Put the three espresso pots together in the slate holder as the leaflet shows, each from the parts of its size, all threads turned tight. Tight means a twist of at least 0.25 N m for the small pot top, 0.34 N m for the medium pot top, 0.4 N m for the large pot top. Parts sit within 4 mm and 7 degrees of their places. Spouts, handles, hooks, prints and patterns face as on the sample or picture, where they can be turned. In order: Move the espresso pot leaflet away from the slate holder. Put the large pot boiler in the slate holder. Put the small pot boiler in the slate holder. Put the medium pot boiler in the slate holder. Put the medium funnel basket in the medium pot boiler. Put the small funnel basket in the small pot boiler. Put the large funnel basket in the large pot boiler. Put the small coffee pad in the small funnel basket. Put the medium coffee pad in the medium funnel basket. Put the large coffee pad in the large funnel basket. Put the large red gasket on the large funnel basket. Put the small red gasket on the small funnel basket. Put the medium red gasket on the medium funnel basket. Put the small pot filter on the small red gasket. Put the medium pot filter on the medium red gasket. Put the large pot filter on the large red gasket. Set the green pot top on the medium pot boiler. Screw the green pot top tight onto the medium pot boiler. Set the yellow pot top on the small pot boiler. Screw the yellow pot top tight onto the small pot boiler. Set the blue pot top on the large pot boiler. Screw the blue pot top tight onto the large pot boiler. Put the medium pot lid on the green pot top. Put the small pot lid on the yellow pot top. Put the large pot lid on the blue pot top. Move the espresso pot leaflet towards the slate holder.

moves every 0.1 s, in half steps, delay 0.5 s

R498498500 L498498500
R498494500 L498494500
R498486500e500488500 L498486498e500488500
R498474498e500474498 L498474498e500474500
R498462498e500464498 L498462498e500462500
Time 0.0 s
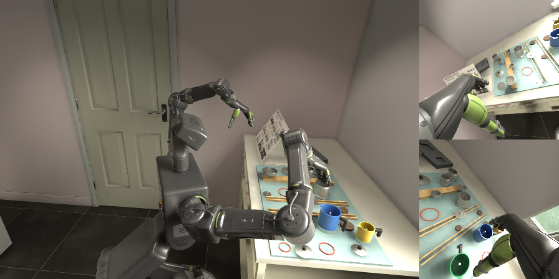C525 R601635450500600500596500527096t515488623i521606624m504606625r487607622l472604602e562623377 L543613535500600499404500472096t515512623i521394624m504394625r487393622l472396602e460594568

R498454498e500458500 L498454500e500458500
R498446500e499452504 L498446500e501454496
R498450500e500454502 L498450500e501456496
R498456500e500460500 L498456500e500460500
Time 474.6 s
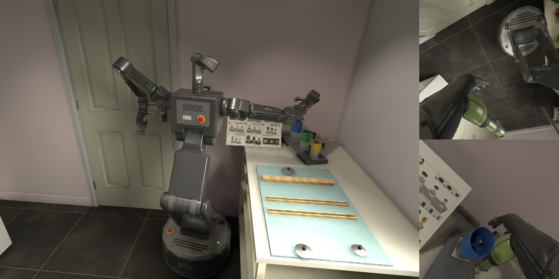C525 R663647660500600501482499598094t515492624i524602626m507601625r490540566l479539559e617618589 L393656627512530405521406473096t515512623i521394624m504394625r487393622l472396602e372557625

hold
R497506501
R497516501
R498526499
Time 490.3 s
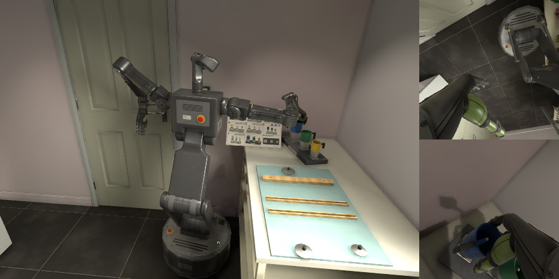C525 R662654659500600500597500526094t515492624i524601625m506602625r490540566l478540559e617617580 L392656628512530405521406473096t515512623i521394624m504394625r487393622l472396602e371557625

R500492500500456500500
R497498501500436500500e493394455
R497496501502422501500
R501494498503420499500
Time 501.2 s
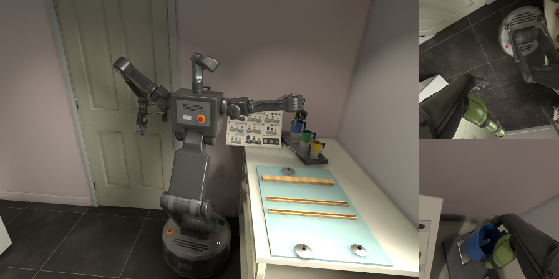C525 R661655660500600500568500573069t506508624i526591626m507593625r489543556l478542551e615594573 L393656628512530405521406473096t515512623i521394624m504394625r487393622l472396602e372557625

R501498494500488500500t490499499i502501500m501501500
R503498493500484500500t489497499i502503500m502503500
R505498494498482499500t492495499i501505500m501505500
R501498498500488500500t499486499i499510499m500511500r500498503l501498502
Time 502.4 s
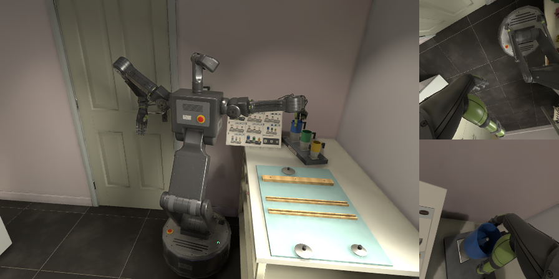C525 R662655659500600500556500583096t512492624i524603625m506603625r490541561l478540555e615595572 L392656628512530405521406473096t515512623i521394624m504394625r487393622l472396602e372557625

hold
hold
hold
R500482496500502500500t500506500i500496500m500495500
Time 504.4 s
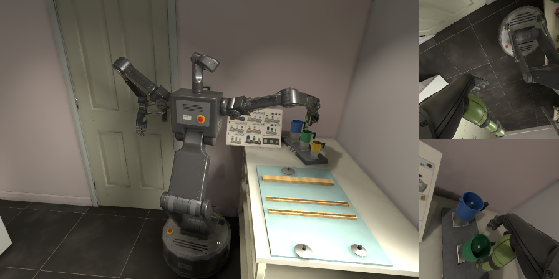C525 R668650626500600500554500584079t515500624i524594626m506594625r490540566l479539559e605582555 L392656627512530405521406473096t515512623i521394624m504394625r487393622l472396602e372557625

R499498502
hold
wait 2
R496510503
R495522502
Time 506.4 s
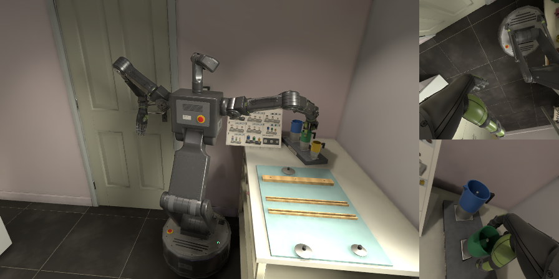C525 R668660625500600500554500584073t515503624i524591626m506591625r490540566l479539559e606585556 L392656627512530405521406473096t515512623i521394624m504394625r487393622l472396602e372557625

Rt500501500i500501500m500499500
Rt500506500i500499500m500498500r500501500l500500501
Rt500508500i500498500m500497500r500500497l501500497
Rr500500497l501501497
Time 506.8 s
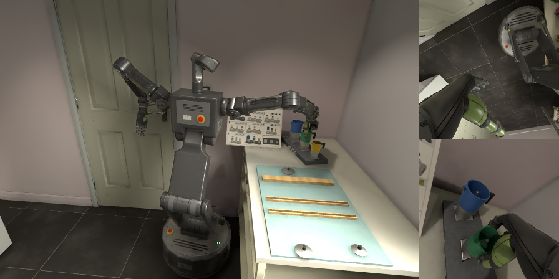C525 R668660625500600500554500584062t515510624i524588626m506586625r490540564l478539557e606585556 L392656627512530405521406473096t515512623i521394624m504394625r487393622l472396602e372557625

Rm500496500r500500497
Ri500497500r500500497l500500498
Rl500500498
Rm500496499r500500497l500500498
hold
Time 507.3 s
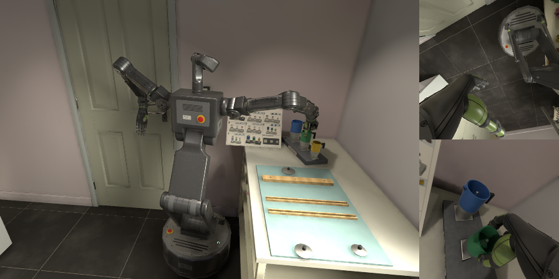C525 R668660625500600500554500584061t515511625i524587626m506586625r490540563l479539557e606585556 L392656627512530405521406473096t515512623i521394624m504394625r487393622l472396602e372557625

Rr500501498l500501498
hold
hold
R499498502500496500500r500502499
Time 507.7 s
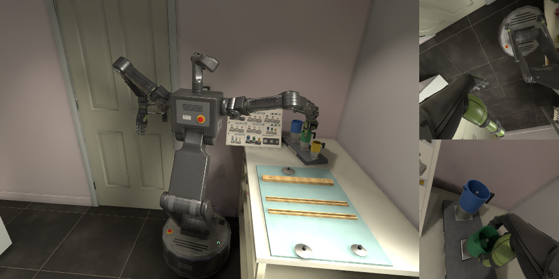C525 R668660625500600500554500584060t515511625i524587626m506586625r490540559l478540554e606585556 L392656627512530405521406473096t515512623i521394624m504394625r487393622l472396602e372557625

R499498502500492500500
R499498502500492500500
R499496502500492500500
hold
Rt500505500i500498500m500497500
Rt500502500i500499500m500499500
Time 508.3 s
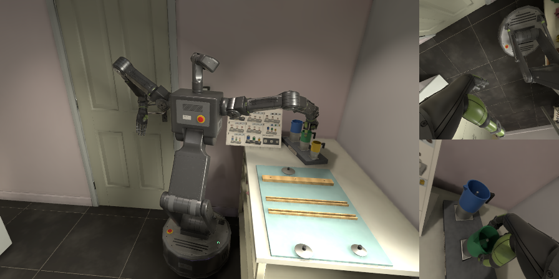C525 R668660625500600500553500585060t515511625i524587626m506585625r490542557l478541552e606586555 L392656627512530405521406473096t515512623i521394624m504394625r487393622l472396602e372557625

Rt500499500i500501500m500501500
Rt500497500i500503500m500503500
Rt500495500i500505500m500505500
Rt500490500i500508500m500508500r500499502l500499503
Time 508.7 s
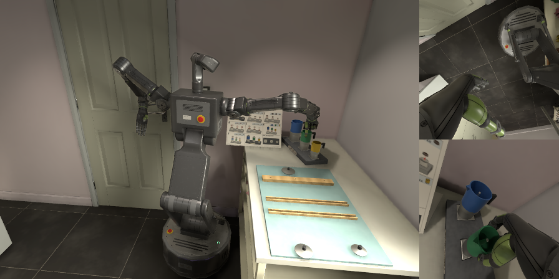C525 R668660625500600500549500587062t516510625i524588626m506586625r490543557l478541552e607587555 L392656627512530405521406473096t515512623i521394624m504394625r487393622l472396602e372557625

Rt499492500i500504500m500506500r500497504
Rr500498506
Rr500499505l500500502
Rr500501503
Rr500500502l500500502
R497496501r500500502
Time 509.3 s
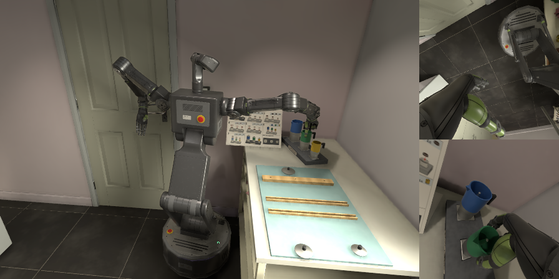C525 R668660625500600500549500587078t516501625i524595626m506594625r490541559l478540554e607587555 L392656627512530405521406473096t515512623i521394624m504394625r487393622l472396602e372557625

R497492501l501500502
R499480502l501499503
R499468502l501499502
R497464501e494482499
R496466503
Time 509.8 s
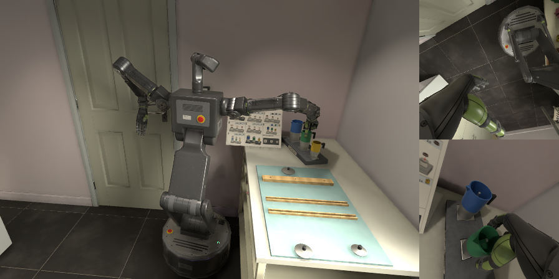C525 R668660625500600500549500587080t515500625i524594626m506594625r490540565l478540557e607587555 L392656627512530405521406473096t515512623i521394624m504394625r487393622l472396602e372557625

R499478502
R499492502
R499498502
hold
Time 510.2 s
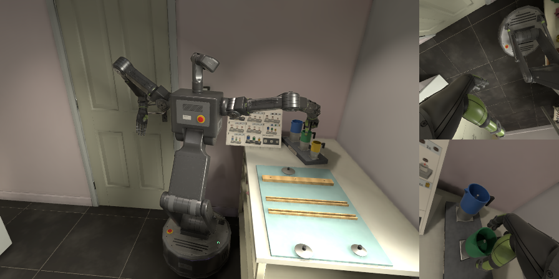C525 R668655625500600500549500587080t515500625i524594626m506594625r490540566l479539559e606585555 L392656627512530405521406473096t515512623i521394624m504394625r487393622l472396602e372557625

R499496502
R493480506
R486462511500498500500
R467454524500494500500
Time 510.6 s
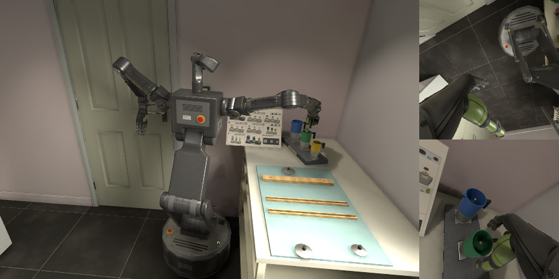C525 R668652625500600500549500587080t515500625i524594626m506594625r490540566l479539559e605584554 L392656627512530405521406473096t515512623i521394624m504394625r487393622l472396602e372557625

R446450539500492500500
R430448551500490500500
R424446555500488500500e486462507
R422446558500488500500
R422450558500488500500
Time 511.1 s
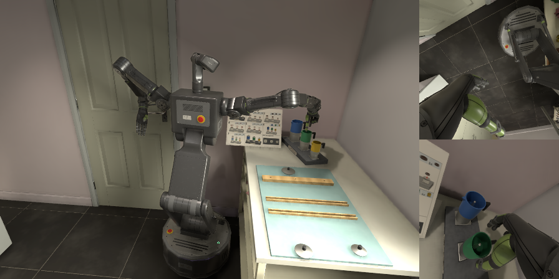C525 R666647627500600500548500588080t515500625i524594626m506594625r490540566l479539559e604581554 L392656627512530405521406473096t515512623i521394624m504394625r487393622l472396602e372557625

R419458559500488500500
R416466560499486502500
R416476562499486502500e501476527
R413488563502486501500e502474534
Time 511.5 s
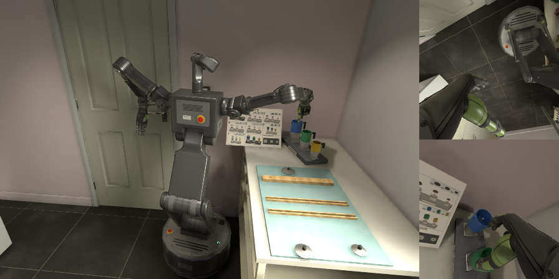C525 R651635638500600500541500591080t515500625i524594626m506594625r490540566l479539559e601573555 L392656627512530405521406473096t515512623i521394624m504394625r487393622l472396602e372557625

R412494565502486501500e502476538
R415498564502486501500e503478546
R422504558502488501500
R432508550502490501500
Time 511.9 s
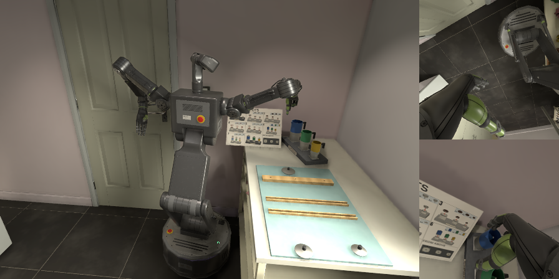C525 R633627651500600499532500595080t515500625i524594626m506594625r490540566l479539559e600567560 L392656627512530405520406473096t515512623i521394624m504394625r487393622l472396602e372557625

R451518534499492502500
R473524520
R489516508502498501500
hold
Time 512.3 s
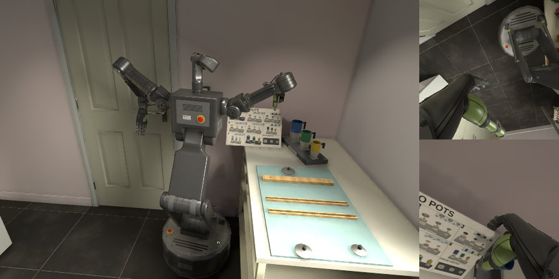C525 R614626665501600500521500598080t515500625i524594626m506594625r490540566l479539559e600562570 L392656627512530405520406473096t515512623i521394624m504394625r487393622l472396602e372557625

R501500498
hold
hold
hold
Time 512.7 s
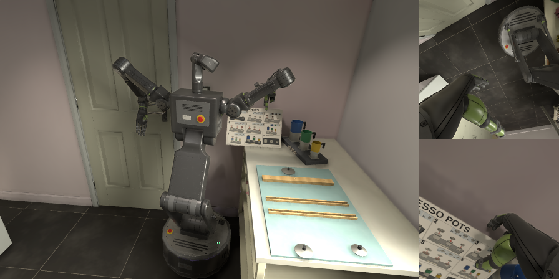C525 R605630672500600499517501599080t515500625i524594626m506594625r490540566l479539559e601560576 L392656628512530405520406473096t515512623i521394624m504394625r487393622l472396602e372557625

hold
R503500499
hold
R501498498
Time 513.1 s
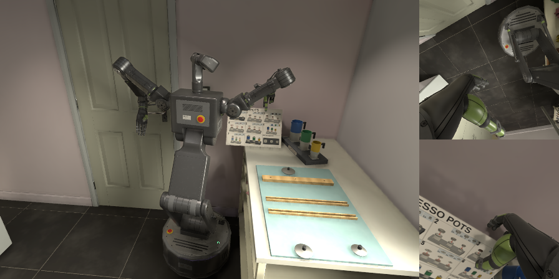C525 R605630672500600500516500599080t515500625i524594626m506594625r490540566l479539559e601560576 L392656628512530405520406473096t515512623i521394624m504394625r487393622l472396602e372557625

hold
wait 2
R507498499500502500500
R518496495502504501500
R527496490504504502500e515528478
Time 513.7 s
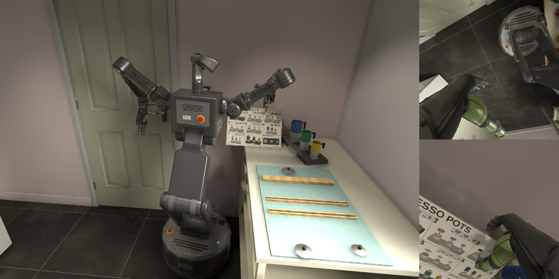C525 R605630672500600500516500599080t515500625i524594626m506594625r490540566l479539559e601560575 L392656628512530405520406473096t515512623i521394624m504394625r487393622l472396602e372557625

R535498488505504503500e523546471
R544502487505506503500e526558468
R545508488505506503500e529568472
R544514492505504504500e531578477
R537520497505502504500e530588488
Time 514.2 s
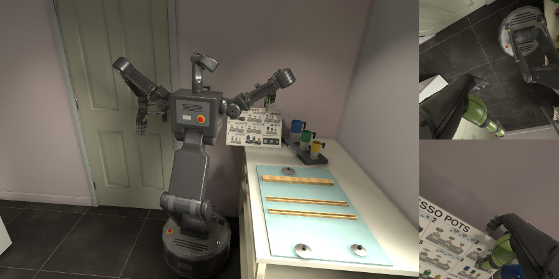C525 R607630671500600501518499598080t515500625i524594626m506594625r490540566l479539559e602563573 L392656628512530405520406473096t515512623i521394624m504394625r487393622l472396602e372557625

R528526506502500505500e530594501
R517530519500496504500e530596521
R507532532500494504500e527594532
R496530542499490502500e524586549
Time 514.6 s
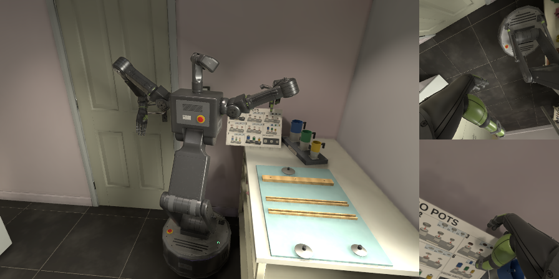C525 R617631668497600506522495597080t515500625i524594626m506594625r490540566l479539559e609578567 L392656627512530405520406473096t515512623i521394624m504394625r487393622l472396602e372557625

R484522552498486499500e519578562
R475516559496486498500e513566570
R469512561495484496500e508548577
R467500560496484494500e504530572
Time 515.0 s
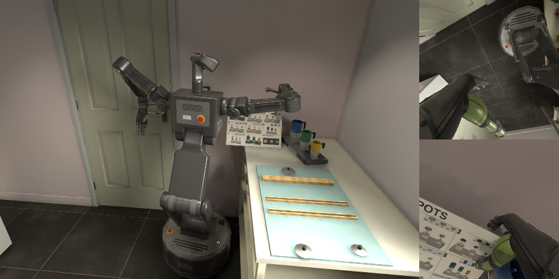C525 R622638671493599507521495598080t515500625i524594626m506594625r490540566l479539559e615599570 L392656627512530405521406473096t515512623i521394624m504394625r487393622l472396602e372557625

R458500566494482493500m502510499e500532580
R454496576493480492500m503518498e497528587
R450496580493480492500m505528497e495518582
R495504520498500499500t501506499i501498499m506531498e500494485 B500500500
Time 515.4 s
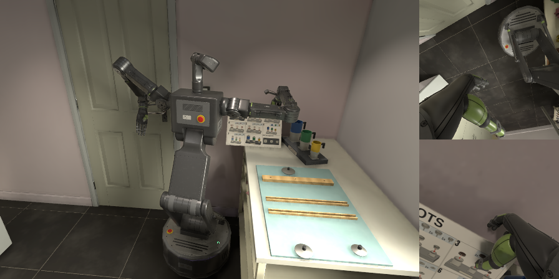C525 R619643681492600504511497599078t515499625i524594626m505589626r490540566l479539559e618612583 L392656627512530405520406473096t515512623i521394624m504394625r487393622l472396602e372557626

Rt501507499m507540498 L493504519
Rm506539495
Rt500504500m508538493 L502498501
hold
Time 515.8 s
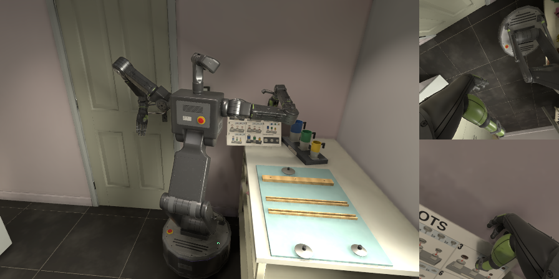C525 R617641685498600504507496600063t515499625i523589626m501565625r490540566l479539559e618616593 L393655625511531406521406472096t515512623i521394624m504394625r487393622l472396602e371558627

hold
Rr499499502
Rt499503501
Rm505536494
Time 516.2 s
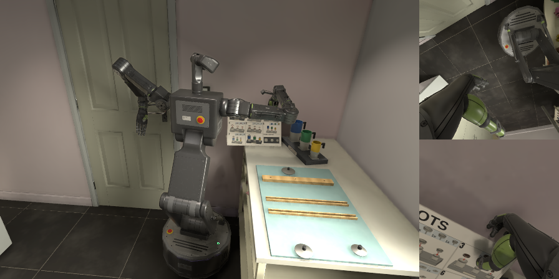C525 R617642684498600506511495599062t515504624i524589625m505573626r490541565l479539559e618614586 L392656627511530405520406473096t515512623i521394624m504394625r487393622l472396602e371558627

hold
Rr500499502
Rm504536494
Rt499503500
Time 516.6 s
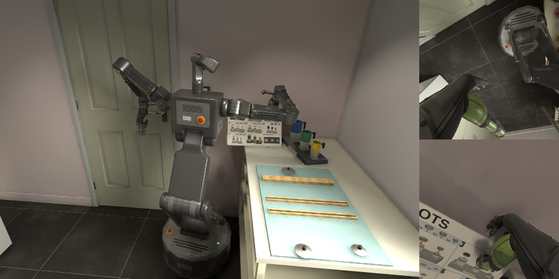C525 R618642683498600505511496599063t516504624i524589625m507575625r490540565l479539559e618614587 L393656627511530405520406472096t515512623i521394624m504394625r487393622l472396602e372558627

Rr501500503
Rm503535493
hold
hold
Rt500503500r500499502
Rm503535493
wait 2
Rm502536494
Rr499499502
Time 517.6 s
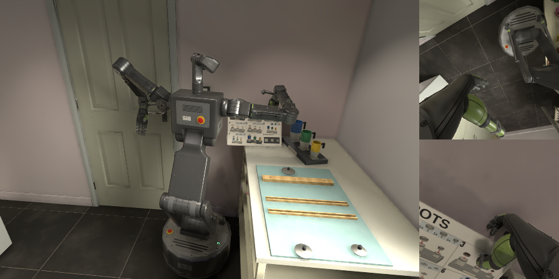C525 R618642683498600504510496599064t515504624i524589625m506577626r490540566l479539559e618614587 L393656627511530405520406472096t515512623i521394624m504394625r487393622l472396602e372558627

hold
R490496531
hold
hold
hold
Rr501499502
hold
Rm503534493
Rr500500502
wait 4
Rm503536494
hold
R489494524493494501500
R490490513487494499500r500499501
R489482506488494497500t500503500
R489470504t500501500
R489450506t500499500
R490434507t500498500r500501500
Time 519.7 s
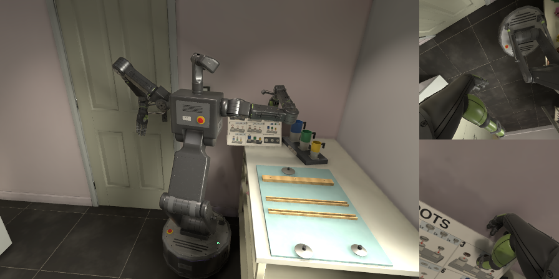C525 R618642683498600503510498599064t515505624i524589625m506579626r490540566l479539559e618614587 L393656627511530405520406472096t515512623i521394624m504394625r487393622l472396602e372558627

R495430506t500498500m502519494r500501499
R498434508m501515495
R500444509t500499500m500511496
R500456509m500509497
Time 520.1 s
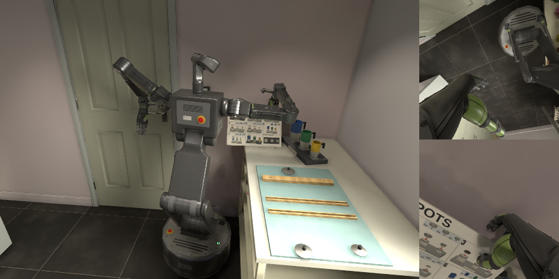C525 R617639680499600497509503600069t515507624i524589625m507593625r490539567l479539559e618613588 L393656627511530405520406473096t515512623i521394624m504394625r487393622l472396602e372557626

R500470509m499507498
R498484508m499505499
Rm498504500
Rm498502500
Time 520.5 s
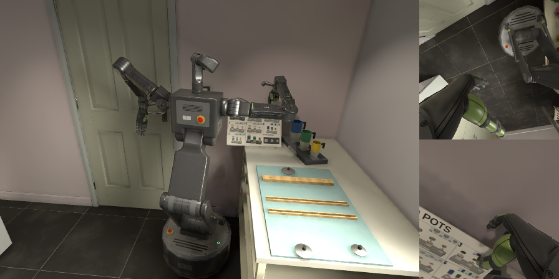C525 R616627680499600497507503600074t515505624i524589625m508598623r490540566l479539559e618612591 L393656627511530405520406473096t515512623i521394624m504394625r487393622l472396602e372557626

Rt500503500i500496500m499501500
R514496498503502499500t500512500i500487500m499488501
R534500489505504498500m500487501
R557504476504506500500t500510500i500488500m500487501
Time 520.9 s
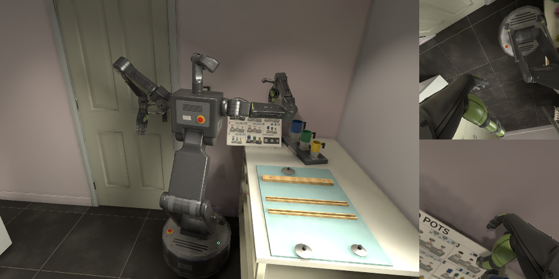C525 R616624680499600497507503600074t515505624i524589625m507598624r490540566l479539559e618612592 L393656627511530405520406473096t515512623i521394624m504394625r487393622l472396602e372557626

R579504464502510501500t500509500i500495500m500488500
R590504458500510500500t500509500i500495500m500488500
R594506458500510500500t500499500i500498500
R594514458500510500500t500502499i499495499m500498499r500500499l500500499
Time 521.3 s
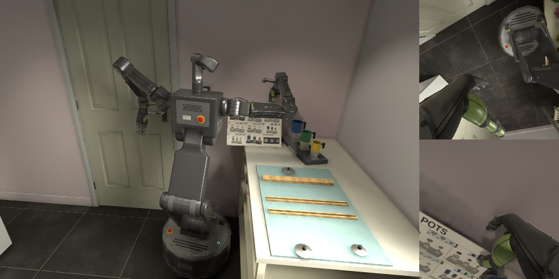C525 R619623680500600499508501600054t515514625i524578625m506587625r490540566l479539559e618611590 L393656628511530405520406473096t515512623i521394624m504394625r487393622l472396602e372557626

R591524460501510498500t500501500i500498500m500497500r500501500l500500501
R586540462501510498500t500503500m500498500l501500500
R579554466500510500500t500506499i500499500m500496499r500500498l500500498
R574558468500508500500t500501500i499500500m500499500r500499500l500500499
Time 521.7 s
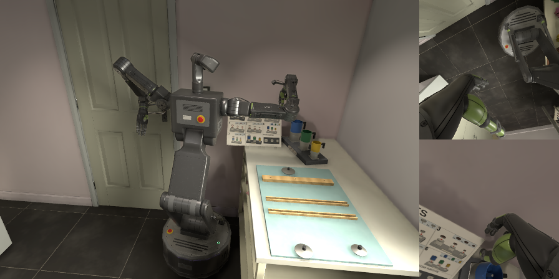C525 R638625671500600500515500599035t515522625i524571625m506573625r490540566l479539559e618609583 L393656628511530405520406473096t515512623i521394624m504394625r487393622l472396602e372557626

R568556472499508497500t500504500i499497500m500498500r500500499
R552544478499506497500t500499500i500501500m500501500r500500501l500500501
R534530485500504500500t500499500i501500500m500499500l500500501
R517514492
